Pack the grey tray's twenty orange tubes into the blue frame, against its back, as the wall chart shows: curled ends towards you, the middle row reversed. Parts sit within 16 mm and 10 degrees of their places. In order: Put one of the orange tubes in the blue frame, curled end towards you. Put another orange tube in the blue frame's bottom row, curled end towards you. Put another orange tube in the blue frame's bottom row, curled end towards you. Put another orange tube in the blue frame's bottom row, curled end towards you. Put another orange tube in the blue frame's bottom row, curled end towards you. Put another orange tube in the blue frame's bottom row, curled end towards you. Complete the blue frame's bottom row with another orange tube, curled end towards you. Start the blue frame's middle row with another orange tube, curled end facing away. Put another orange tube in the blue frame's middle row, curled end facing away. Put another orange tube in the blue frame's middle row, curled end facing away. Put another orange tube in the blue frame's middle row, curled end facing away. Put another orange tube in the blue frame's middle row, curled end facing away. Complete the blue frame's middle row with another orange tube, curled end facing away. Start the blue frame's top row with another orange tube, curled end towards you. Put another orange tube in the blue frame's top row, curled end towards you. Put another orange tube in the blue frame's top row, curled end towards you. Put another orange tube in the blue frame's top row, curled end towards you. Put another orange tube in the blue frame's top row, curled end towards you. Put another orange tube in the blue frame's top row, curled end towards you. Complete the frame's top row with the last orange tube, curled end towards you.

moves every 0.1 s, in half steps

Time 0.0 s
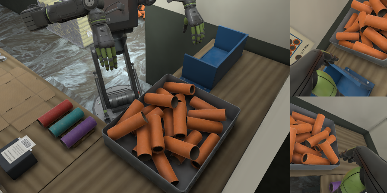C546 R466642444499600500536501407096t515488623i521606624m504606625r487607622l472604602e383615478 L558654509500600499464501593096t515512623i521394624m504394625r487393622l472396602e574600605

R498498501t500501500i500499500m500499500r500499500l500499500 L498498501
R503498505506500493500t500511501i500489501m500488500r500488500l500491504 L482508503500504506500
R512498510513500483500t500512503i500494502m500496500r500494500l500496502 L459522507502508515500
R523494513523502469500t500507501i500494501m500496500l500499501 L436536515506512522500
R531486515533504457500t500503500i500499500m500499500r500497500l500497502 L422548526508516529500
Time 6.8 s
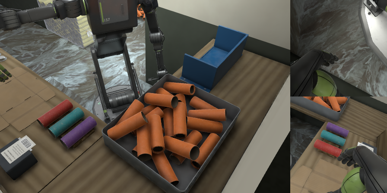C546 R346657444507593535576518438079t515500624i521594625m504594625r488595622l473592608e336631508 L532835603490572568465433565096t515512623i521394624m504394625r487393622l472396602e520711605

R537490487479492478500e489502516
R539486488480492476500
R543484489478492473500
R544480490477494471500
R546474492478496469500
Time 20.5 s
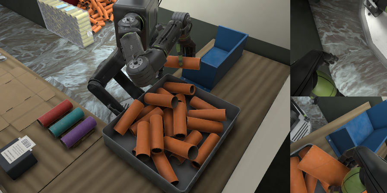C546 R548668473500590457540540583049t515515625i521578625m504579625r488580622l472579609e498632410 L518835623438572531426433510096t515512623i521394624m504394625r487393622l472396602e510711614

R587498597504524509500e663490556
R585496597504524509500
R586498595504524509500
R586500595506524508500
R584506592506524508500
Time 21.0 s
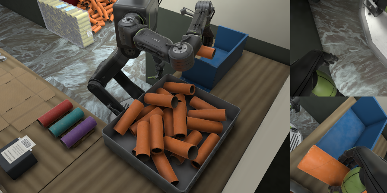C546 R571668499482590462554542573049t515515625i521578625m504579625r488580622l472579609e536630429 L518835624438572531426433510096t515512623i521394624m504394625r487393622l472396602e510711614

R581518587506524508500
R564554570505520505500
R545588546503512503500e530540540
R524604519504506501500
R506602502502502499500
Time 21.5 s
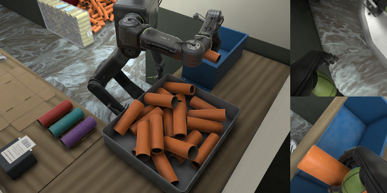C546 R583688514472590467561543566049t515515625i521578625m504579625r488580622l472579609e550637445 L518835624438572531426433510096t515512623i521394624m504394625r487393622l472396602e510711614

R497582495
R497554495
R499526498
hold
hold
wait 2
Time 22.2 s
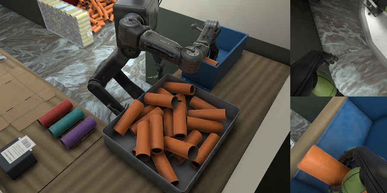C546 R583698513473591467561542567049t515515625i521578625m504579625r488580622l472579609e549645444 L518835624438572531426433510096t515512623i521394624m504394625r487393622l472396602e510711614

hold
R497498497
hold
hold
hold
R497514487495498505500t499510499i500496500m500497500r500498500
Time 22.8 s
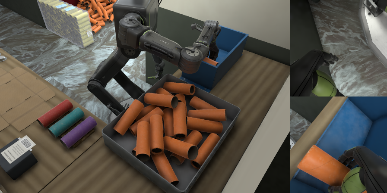C546 R583698513473590467561543567049t515515625i521578625m504579625r488580622l472579609e548645444 L518835624438572531426433510096t515512623i521394624m504394625r487393622l472396602e510711614

R497532474490494507500t500499500i500499500m500499500r500499500l500500499
R499548475490494507500i500501500m500501500r500501500l500501500
R502558480493498504500
R502556484
R502546484e493516496
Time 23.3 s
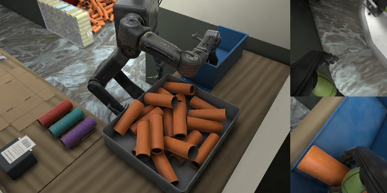C546 R583712507470587460557550565053t515512625i521579625m504581625r488581622l472580609e548650444 L518835624438572531426433510096t515512623i521394624m504394625r487393622l472396602e510711614

R500534485t500504500i500498500m500499500r500493500l500496500
R497522489t500505500r500495500l500497500
R498512493t500501500i500499500r500499500l500499500
Rt499499500i500503500m500502500r500504500l500503500
Rt499497500i500506500m500504500r500506500l500506500
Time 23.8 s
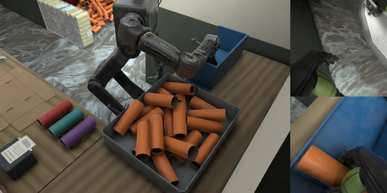C546 R583716506471587460557549566053t515511625i521577625m504580625r488581622l473580609e546652443 L518835624438572531426433510096t515512623i521394624m504394625r487393622l472396602e510711614

Rt499495500i500508500m500507500r500507500
Rl500504500
Ri500508501l500503500
Ri500509501m500506501
Ri499510501m500507501
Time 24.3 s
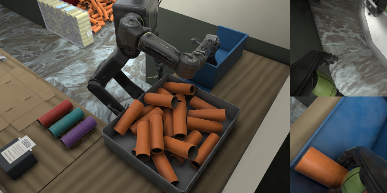C546 R583716505471587460557549566060t515506625i521579625m504583625r488587622l473586609e546652443 L518835624438572531426433510096t515512623i521394624m504394625r487393622l472396602e510711614

R501500498i499512500m500507501
R502480501i499513500m500508501
R505454505t500494500i499521498m500514500r500507500l500506499
R504426507t500493500i500513499m500509500r500508500l500508498
R500404506i501503500m500503500
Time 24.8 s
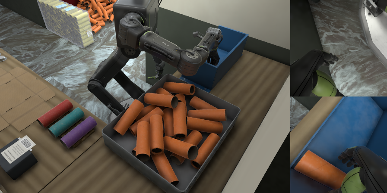C546 R584704506470587460557550565083t514501625i520600625m504597626r488593622l473593608e547648443 L518835624438572531426433510096t515512623i521394624m504394625r487393622l472396602e510711614

R499386504i501496501m500498500l500504499
R495378496e504436495
R486378484502502499500e491434481
R472390465508506494500i500499500e470446458 Le495502503
R451416436513510489500
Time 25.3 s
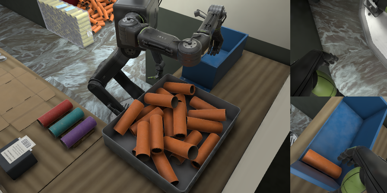C546 R581674502473589464561545566080t514499625i521595626m504595626r488595622l473594607e545632439 L518835624438572531427433510096t515512623i521394624m504394625r487393622l472396602e510711614

R433444413517514484500
R424472400520518481500
R423492397520518481500
R422498399520518481500
R422498401518518480500
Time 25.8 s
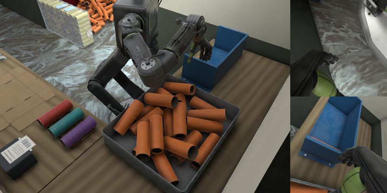C546 R561669475487598486577519560080t514499625i521594625m504595626r488595622l473594607e508635412 L518835623438572531426433509096t515512623i521394624m504394625r487393622l472396602e510711614

R423498404516518480500
R427500407514516479500
R427500405514516479500
R427498405515518477500e298474562
R423498404513520477500e320488585
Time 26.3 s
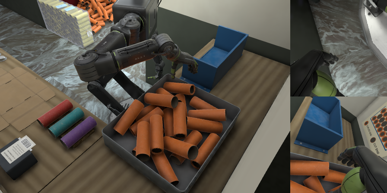C546 R541669450507600501588493548080t514499625i521594625m504595626r488595622l473594607e450630415 L518835623438572531426433509096t515512623i521394624m504394625r487393622l472396602e510711614

R422500401513520475500e350504597
R422504399513518475500e379522597
R424508400511518474500e411542589
R424514400509518476500e432556581
R423520404507518475500 Le502500501
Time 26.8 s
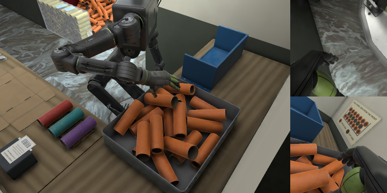C546 R521670422533594509589466529080t514499625i521594625m504595626r488595622l473594607e420639440 L518835624438572531426433509096t515512623i521394624m504394625r487393622l472396602e510711614

R425528406507518475500
R427534407507516475500
R428538409505516474500
R428542409505518474500
R434542417505518476500
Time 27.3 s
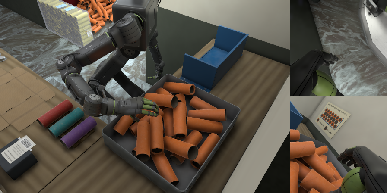C546 R501680397558581507581442512080t514499625i521594625m504595626r488595622l473594607e417657451 L518835623438572531426433509096t515512623i521394624m504394625r487393622l472396602e510711614

R441538427502514478500
R457528444500510484500
R472518461501508490500
R486508482
hold
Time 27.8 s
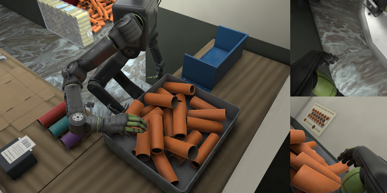C546 R492686385567574504574433505080t514499625i521594625m504595626r488595622l473594607e421666449 L518835623438572531426433509096t515512623i521394624m504394625r487393622l472396602e510711614

R502498501
hold
R504500501500502500500
R510518503496506501500
R517542505491510502500t501503500i500496500m500496500r500496500l500498501e498520520
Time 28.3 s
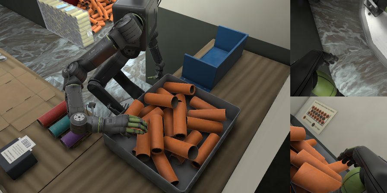C546 R493689385567574500574433505080t515499625i521594625m504594626r488595622l473594607e421667450 L518835623438572531426433509096t515512623i521394624m504394625r487393622l472396602e510711614

R526556503492508500500i500495500m500495500
R531562500t500507500i500491500m500491500r500491500l500494502
R529552500t500510500i500488500m500488500r500488500l500488501
R525538501t500510500i500488500m500488500r500488500l500488501
R515520500t500509500i500495500m500495500r500495500l499497500
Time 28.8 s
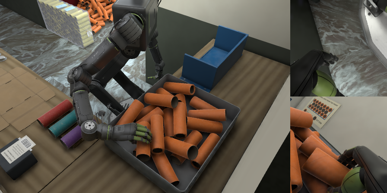C546 R500703385567574496574433505053t515511625i521579626m504580626r488580622l473580610e425675451 L518835623438572531426433509096t515512623i521394624m504394625r487393622l472396602e510711614

R506508502t500497500r500494500l499496500
R504502501t500506499i500495499m500497499r500494500l500495500
Rt500507499i500494499m500496499r500499500l500498499
Rt500510499i500493499m500496499r500498499
Rt500511499i500493500m500495500r500498499l500500499
Rt500512499i500492500l500498500
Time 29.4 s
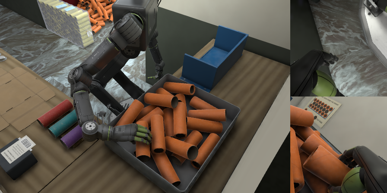C546 R500703385567574496574433505048t515514624i521576625m504577625r488578621l473579609e425675451 L518835623438572531426433509096t515512623i521394624m504394625r487393622l472396602e510711614

R503490503t500513498i499491499m500494499
R504468507t500515498i499490499m500494499l500498501
R510444517499500502500t501517498m500494499r500498500
R522426539500494508500t500515498e469456508
R537418560500490515500t500512499i500493499m500495499l500501500e463438504
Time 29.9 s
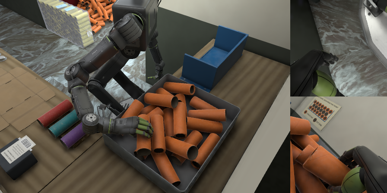C546 R502693389565576497576435506046t516514624i521575626m504575626r487577621l473576610e421670453 L518835623438572531426433509096t515512623i521394624m504394625r487393622l472396602e510711614

R552416573500488516500t500509499i500494499m500496499r500499500
R560420581497484518500t499507499i500495499m500497499
R562430588496482522500t499505499i500496499
R565442593495482524500t499505500i500497500m500498500
R570456599495482524500t500506500
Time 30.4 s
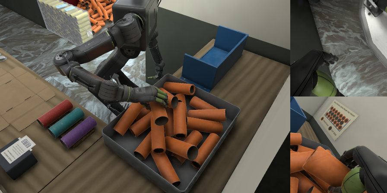C546 R517674412549587503585452519047t515512624i521575625m504575625r487577621l473577609e415650449 L518835623438572531426433509096t515512623i521394624m504394625r487393622l472396602e510711614

R573472602495482524500t501511499i500496499
R577486605494482523500t501509499m500497499
R576492607494480523500t500508499i500496499
R574496606492480523500t500507500
R576498607491482524500t500509499i500495499
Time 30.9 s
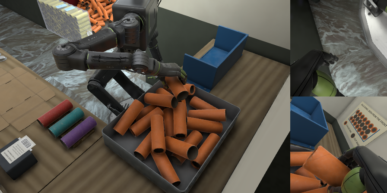C546 R535671441526596504589474538047t515513624i521575625m504575625r487577622l473577609e428630431 L518835623438572531426433509096t515512623i521394624m504394625r487393622l472396602e510711614

R576498607489482524500t500510499e631486402
R574496606490482522500t500511499i500494499
R569496601490484520500
R567498596489484518500m500496499
R565498595489484518500e702532476
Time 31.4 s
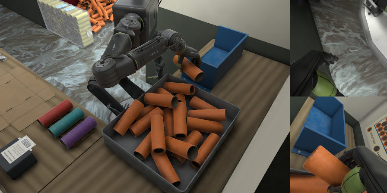C546 R553671468506600496584497554047t515513624i521575625m504575625r487577622l473577609e472634409 L518835623438572531426433509096t515512623i521394624m504394625r487393622l472396602e510711614

R564498597489484518500e702516505
R567498602486482519500e702504534
R570498607484482518500e696496563
R571496611482480518500e680486586
R568498613482480518500t499509499
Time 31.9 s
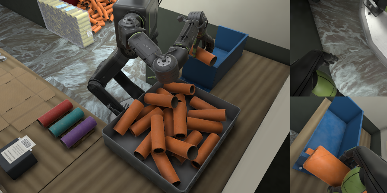C546 R571671495490598481573520566047t515513624i521575625m504575625r487577622l473577609e526635421 L518835624438572531426433509096t515512623i521394624m504394625r487393622l472396602e510711614

R567502610481480517500
R567508610481480515500
R556534595484482512500
R542572572487488509500
R526596541493492504500
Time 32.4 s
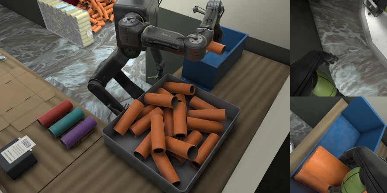C546 R587679521480590462557542570047t515513624i521575625m504575625r487577622l473577609e554634452 L518835624438572531426433510096t515512623i521394624m504394625r487393622l472396602e510711614

R509602513e506548516
R498586499e496544499
R497560497e495532496
R498534499
R498512499
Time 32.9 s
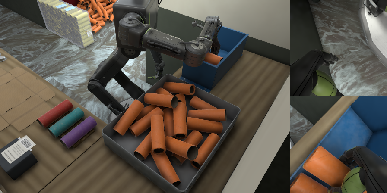C546 R589699523480590461556543571047t515513624i521575625m504575625r487577622l473577609e554644454 L518835624438572531426433510096t515512623i521394624m504394625r487393622l472396602e510711614

hold
hold
R503516497507500498500
R508538494512500495500
R510554488512502495500
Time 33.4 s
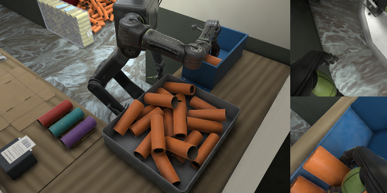C546 R589703522482592465557538573047t515513624i521575625m504575625r487577622l473577609e553648452 L518835624438572531426433510096t515512623i521394624m504394625r487393622l472396602e510711614

R509558484509502496500
R507554483505500497500t501510499
R503546482
R495532482
R490518483t500507500i500496500m500497500
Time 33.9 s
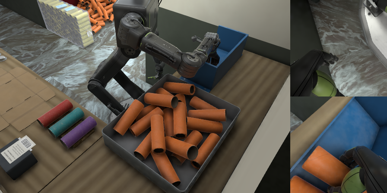C546 R591717519483594470557534574046t516513624i521575625m504575625r487577622l473577609e549656449 L518835624438572531426433510096t515512623i521394624m504394625r487393622l472396602e510711614

R494508486t499502500i500499500m500499500
Rt499499500i500501500m500501500r500501500l500501500
Rt499497500i500503500m500503500r500504500l500503500
Rt499495500i500505500m500505500r500506500l500505500
Rt499492500i499512501m500510500r500509500l500510500
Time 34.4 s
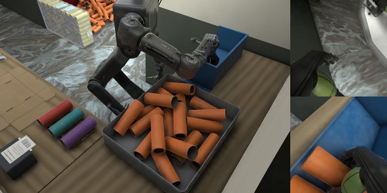C546 R590717518484594471558533575052t515510624i522576625m504578625r487580622l473580609e548656447 L518835624438572531426433510096t515512623i521394624m504394625r487393622l472396602e510711614

Rt500494500i499514501m500509500
Rt500498500i499516500m500509500
Ri499517500m500508500
Ri499518499m500507500
Ri499518499
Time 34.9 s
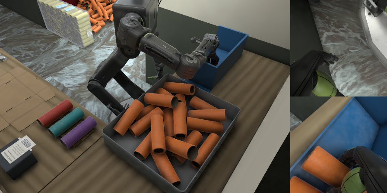C546 R590717517484594471558533575060t515509624i521580625m504586625r487586621l473588609e548656447 L518835624438572531426433510096t515512623i521394624m504394625r487393622l472396602e510711614

R498506493t499496500i500518499m500505501
R492498485i500518499
R485486479t499494500i501516499
R483472479m500498500e495478482
R484452483t499477499m500504500r500508500l500507497e499468483
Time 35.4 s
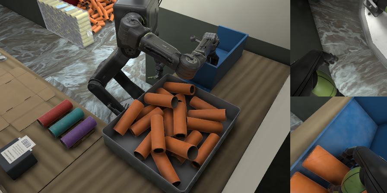C546 R589713516484594470558533575064t516516624i521599624m504591626r487587621l473588609e547653444 L518836624438572531426433510096t515512623i521394624m504394625r487393622l472396602e510711614

R486424490t498473498i500497501e503458488
R487400494t498469497i500495501e508446494
R493382496t500484497i500495501
R493378490500500500500t501504501
R487380471499502498500t501510502
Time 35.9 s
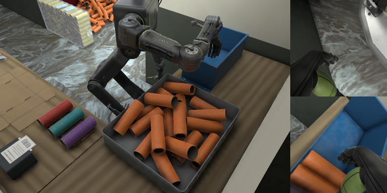C546 R587687513484594470558534574089t514490623i521595625m504595626r487594622l473595606e547639442 L518835623438572531426433510096t515512623i521394624m504394625r487393622l472396602e509711615

R476402444497504495500
R464434413496504491500
R454466391495506488500t500502500
R452488383493506488500e402494414
R452498381493506488500
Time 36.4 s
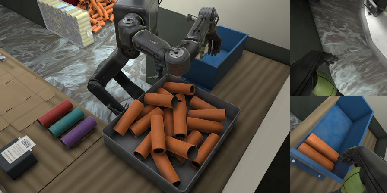C546 R578671489492594467564531570080t515499624i521594625m504595626r487594622l473595606e530632424 L518835624438572531426433509096t515512623i521394624m504394625r487393622l472396602e510711614

R454500383493506488500
R453500385493506488500
R453500387493506488500
R453500385493506488500
R456498384493506490500
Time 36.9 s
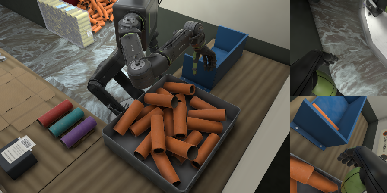C546 R565672457502592462572526565080t515499624i521594625m504595626r487594622l473595606e494634409 L518835623438572531426433509096t515512623i521394624m504394625r487393622l472396602e510711614

R456498384493506490500
R453502385491504487500
R455504386491504487500
R455508386491506489500
R455512386493506490500e403494527
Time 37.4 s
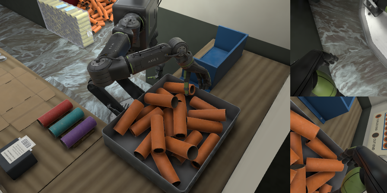C546 R553673425510589455577521560080t515499624i521594625m504595626r487594622l473595606e460632412 L518835623438572531426433509096t515512623i521394624m504394625r487393622l472396602e510711614

R457518386493506490500
R459522389491504489500
R457530388491504489500
R459530393491504489500
R463530402491504489500e470506517
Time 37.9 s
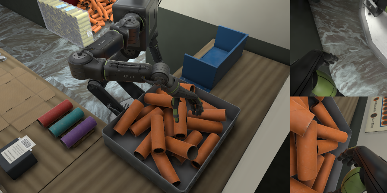C546 R542680394517584449582517555080t515499624i521594625m504595626r487594622l473595606e443631419 L518835623438572531426433509096t515512623i521394624m504394625r487393622l472396602e510711614

R468526414492504492500
R476518437493502494500
R487510463
R496504484498500499500
hold
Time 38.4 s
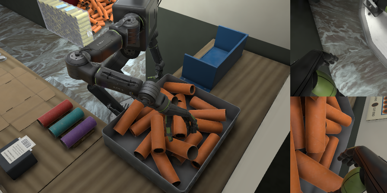C546 R536684378521581445584515553080t515499624i521594625m504595626r487594622l473595606e440632421 L518835623438572531426433509096t515512623i521394624m504394625r487393622l472396602e510711614

hold
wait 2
R503498503
R507498506
hold
hold
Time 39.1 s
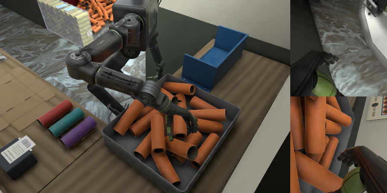C546 R536684379521581444584515553080t515499624i521594625m504595626r487594622l473595606e440632421 L518835623438572531426433509096t515512623i521394624m504394625r487393622l472396602e510711614

hold
R491520495509490490500
R480542490516482480500t500505500i500495500m500495500r500495500l500496502
R486558482513486483500
R502566480507492491500t500510500i500490500m500490500r500490500l500492502
